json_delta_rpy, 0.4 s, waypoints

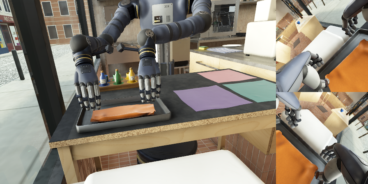R 736 -233 84, 1 0 -100, 89 46 1, 48, tips 15 15 124, 21 78 126, 4 78 125, -13 79 121, -27 80 109. L 683 -62 86, 1 0 -100, -100 -10 -1, 48, tips 15 -16 124, 21 -78 126, 4 -78 125, -13 -79 121, -28 -81 109. Base. Camera 1254 11 311, -93 -16 -34, -15 99 -7

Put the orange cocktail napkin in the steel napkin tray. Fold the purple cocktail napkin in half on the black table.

{"right": {"position": {"x": -88.1, "y": 110.9, "z": 22.7}, "rotation": {"roll": 0.8, "pitch": -1.3, "yaw": 1.6}, "thumb": {"thumb_x": 0.1, "thumb_y": -0.2, "thumb_z": 0.0}, "index": {"index_x": -0.1, "index_y": -0.1, "index_z": 0.0}, "middle": {"middle_x": 0.0, "middle_y": 0.1, "middle_z": 0.0}, "ring": {"ring_x": 0.0, "ring_y": 0.2, "ring_z": 0.0}, "little": {"little_x": 0.1, "little_y": 0.2, "little_z": 0.0}}, "left": {"position": {"x": -90.6, "y": 118.5, "z": 20.7}, "rotation": {"roll": 0.3, "pitch": -1.1, "yaw": 1.0}, "thumb": {"thumb_x": 0.1, "thumb_y": 0.3, "thumb_z": 0.0}, "index": {"index_x": 0.0, "index_y": -0.2, "index_z": 0.0}, "middle": {"middle_x": 0.0, "middle_y": -0.1, "middle_z": 0.0}, "ring": {"ring_x": 0.0, "ring_y": -0.2, "ring_z": 0.0}, "little": {"little_x": 0.1, "little_y": -0.2, "little_z": 0.0}}}
